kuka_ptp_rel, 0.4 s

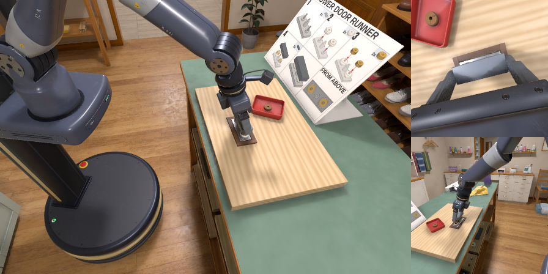R joints 4 47 76 12 40 149, 640 -10 85, 30 11 -95, 33 -94 -1, 89. Torso joints 520. Base. Camera 579 -497 567, -6 64 -77, 99 11 2

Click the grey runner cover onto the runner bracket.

PTP_REL {A1 -0.08, A2 0.15, A3 -0.04, A4 -0.01, A5 -0.12, A6 0.07}
GRIP(81.0)
